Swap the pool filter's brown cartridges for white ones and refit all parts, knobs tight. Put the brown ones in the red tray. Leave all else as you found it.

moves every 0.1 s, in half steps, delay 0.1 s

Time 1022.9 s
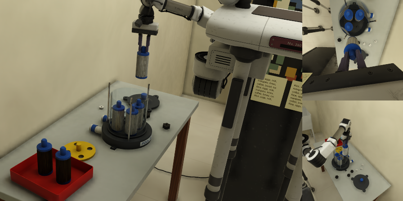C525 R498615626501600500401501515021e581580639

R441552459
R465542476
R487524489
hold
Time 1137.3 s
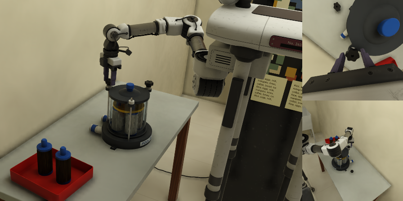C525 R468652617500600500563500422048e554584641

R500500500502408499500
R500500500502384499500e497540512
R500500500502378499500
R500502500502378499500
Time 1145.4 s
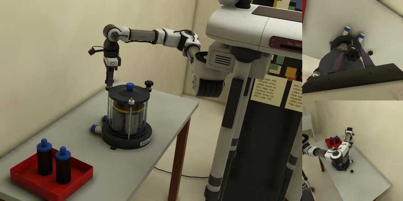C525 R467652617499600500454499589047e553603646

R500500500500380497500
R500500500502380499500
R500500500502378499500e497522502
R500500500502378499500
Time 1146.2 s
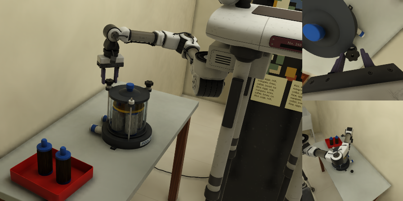C525 R468652617500600500421500439047e552607646

R498500501502378499500
R500498500502378499500
R500498500502386499460
R500500500500428500460
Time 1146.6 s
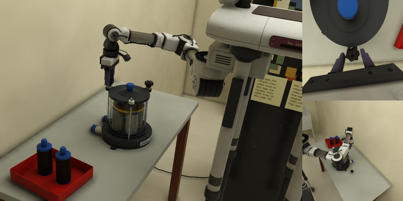C525 R467652618500600500495500400047e551609646

R500502500500472500460
hold
hold
R500500500500500500462
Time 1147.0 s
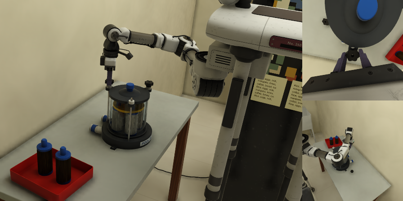C525 R467652618500600500507500400037e551610647

R500500500500508500500
R500500500500550500500
R500500500500594500500
R500500500498616501500
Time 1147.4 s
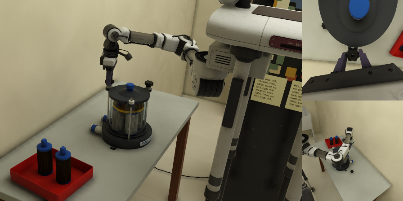C525 R467652618500600500474500404037e551609646

R500500500498620501500
R500500500498620501500
R499500498498622504500
R499500498498622504500
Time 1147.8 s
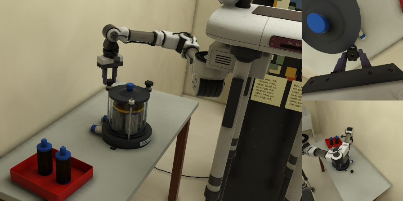C525 R468652618501600501409501458037e552605646

R499500498498622504500
R499500498499622506500
R499500498499622506500
R499500498499620506500
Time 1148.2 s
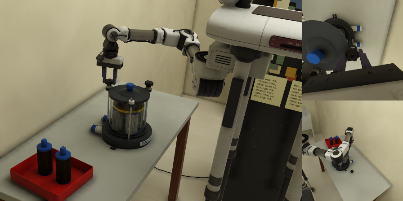C525 R468653618502600500410502543037e552600645

R497500500501620504500e509486499
R497500500501622504500
R497500500502622506500
R497500500503620505500
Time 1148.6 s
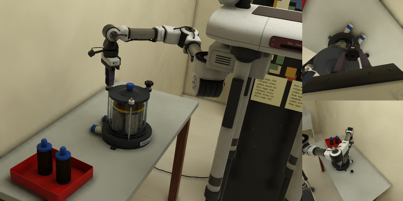C525 R468653618501600499475501597037e553596645

R497500500502620503500
R497500500502622503500
R498500501502622503500
R498500501502622503500
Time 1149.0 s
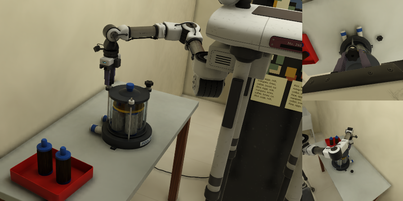C525 R468653617501600499558500581037e554590643

R498500501501622502500e501472492
R498500501501622502500e500498500
R498500501501620502500e501504502
R498500501501620502500e502496499
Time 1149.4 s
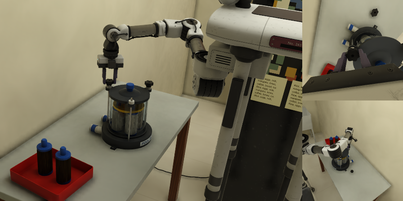C525 R468653617501600499600499508037e554588642

R498500501501622502500e501504502
R498500501501622502500
R498500501502614503500e505486497
R498500501502572503500
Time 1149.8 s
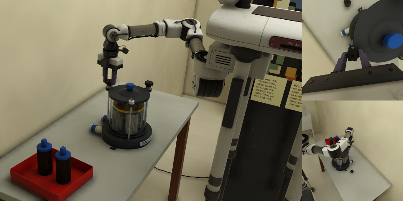C525 R468653617501600499571499430037e554587642

R500500500502528503500
hold
hold
R500500500502500503519
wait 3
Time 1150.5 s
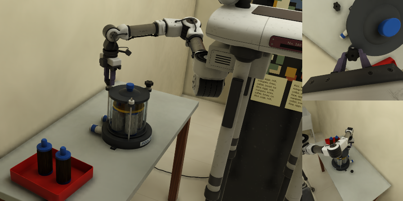C525 R468653617501600499562499421037e554586642

hold
R498500501501500502500
hold
hold
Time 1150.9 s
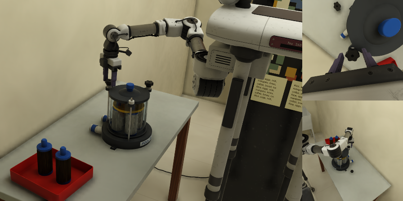C525 R467653617500600500562500421056e554586642

hold
R502486499
R503472500500498500500
R507460510500484500500
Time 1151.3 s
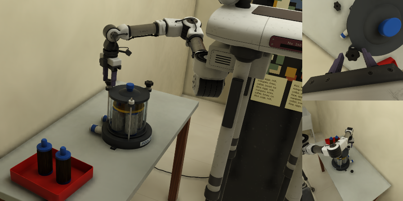C525 R467651617500600500562500421056e554585641

R515460521500466500500
R527472535502440499500
R537490545502416499500
R544500555500400497500
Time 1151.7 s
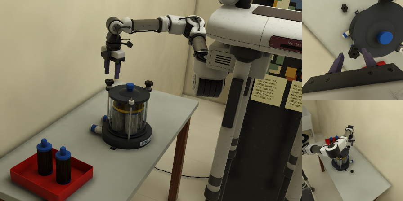C525 R472644623500600500583500445056e561586643

R546508558500394497500
R547526560502390499500
R549546561502390499500
R549572561502390499500
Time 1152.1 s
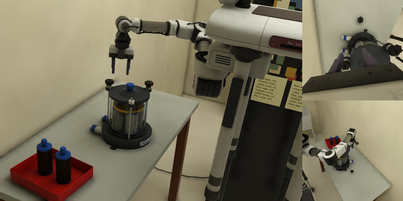C525 R481648635500600500598500518056e572596646

R549590561502390499500
R547598560500390497500
R547598560500392497500
R542598551502404499500
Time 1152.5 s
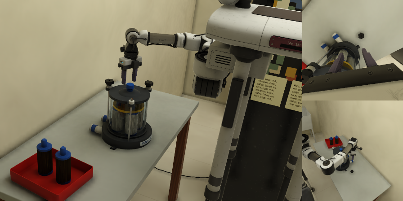C525 R491666647500600500556500583056e583610646

R533598543502424499500e532558497
R520598528502450499500
R510600515500474500500
R505596507501490502500
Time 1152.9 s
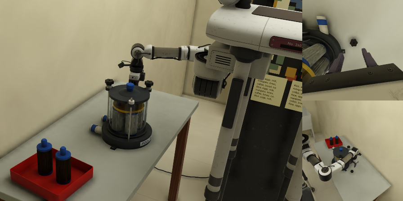C525 R497687655500600500511500599056e587621646

R502588503
R500568500500500500500
R499544498
R500520500
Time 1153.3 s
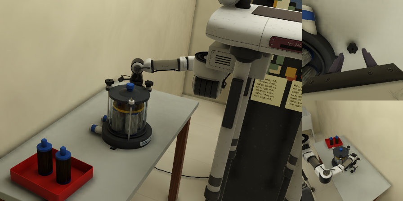C525 R497704655500600500509500600056e586628645

hold
hold
R500500500
hold
R498508501
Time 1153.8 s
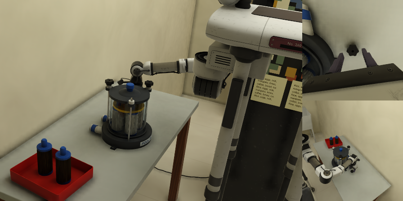C525 R498706655500600500509500600056e586629645

R498516501
R498528501
R500534500
R500528500
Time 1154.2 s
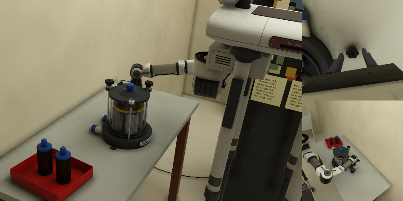C525 R497711655500600500509500600056e585631645

R500518500
hold
hold
hold
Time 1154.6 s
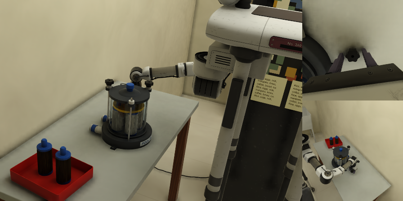C525 R497713655500600500509500600056e585632645

R500500500500500500460
R500500500500500500460
R500500500500500500460
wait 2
R500500500500500500460
R500500500500500500490
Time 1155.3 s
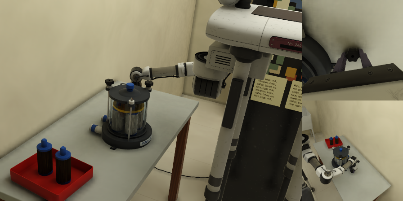C525 R497713655500600500509500600037e585632645

R500500500500500500490
R500500500500500500490
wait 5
R500486500
R500466500e507490500
R500438500
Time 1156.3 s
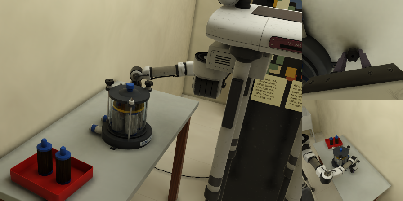C525 R497710655500600500509500600037e585631645

R500416500
R502402499
R500398497
R499398496500496500500
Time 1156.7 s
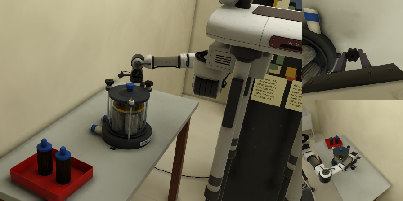C525 R497691655500600500509500600037e587621646

R499398491500488500500
R498398477499468498500
R499398461500444497500e499456498
R498400442500418497500
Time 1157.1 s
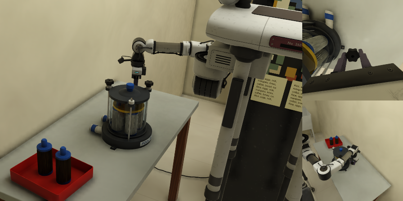C525 R497669651500600500486500599037e587610646

R497400431499400498500
R495400425499392498500
R496404422499388498500
R496424422500386497500e484448494
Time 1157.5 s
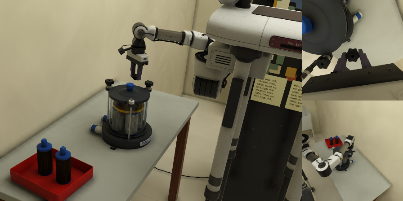C525 R497648636500600500422499562037e585602645

R497446424500386497500e482458496
R497472424499388498500e483472497
R497492424499388498500e480484500
R497500424499388498500e472504505
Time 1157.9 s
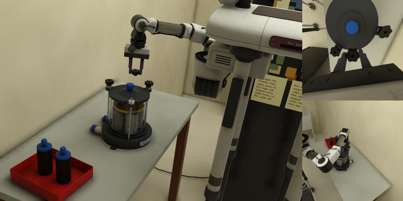C525 R496640620500600501401500485037e582595644

R497502424499386498500e466510507
R498502425499386498500e468496503
R498500425499388498500e461496503
R498500425502388499500e449514507
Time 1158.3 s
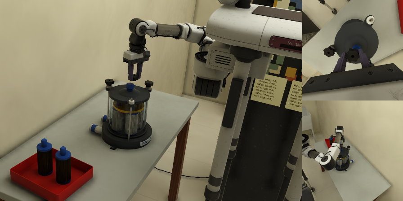C525 R496640604500600500443500418037e575595645

R495502425502386499500e446504504
R495502425499388498500e447492498
R497502426499392498500e443502499
R499516437500406500500e442524502
